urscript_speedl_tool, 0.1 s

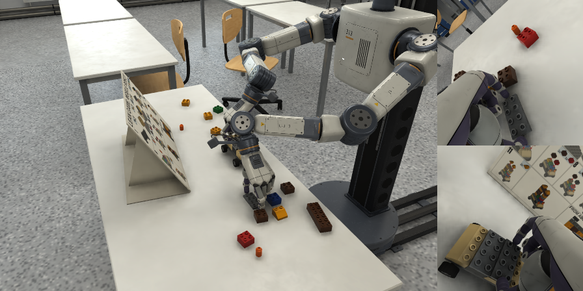R 52 635 1052, 4 100 -3, -92 3 -39, 36, tips 16 12 112, 16 81 110, 7 45 64, -10 43 56, -22 42 51. L 84 684 796, -1 100 1, -41 -1 91, 44, tips 15 -7 120, 15 -87 121, 6 -44 74, -10 -40 66, -21 -39 59. Base. Camera 1455, -1 53 85, 100 2 0

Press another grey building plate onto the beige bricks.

speedl(in_tool([0.000, -0.004, 0.037, 0.00, 0.00, 0.00]), a=5) # right
rq_move(199) # right
set_thumb([0.000, 0.000, 0.000]) # right
set_index([0.000, 0.000, 0.000]) # right
set_middle([0.000, 0.000, 0.000]) # right
set_ring([0.000, 0.000, 0.000]) # right
set_little([0.000, 0.000, 0.000]) # right
speedl(in_tool([0.000, 0.000, 0.000, 0.00, 0.00, 0.00]), a=5) # left
rq_move(138) # left
set_thumb([0.000, 0.000, 0.000]) # left
set_index([0.000, 0.000, 0.000]) # left
set_middle([0.000, 0.000, 0.000]) # left
set_ring([0.000, 0.000, 0.000]) # left
set_little([0.000, 0.000, 0.000]) # left
set_base([0.000, 0.000, 0.00])
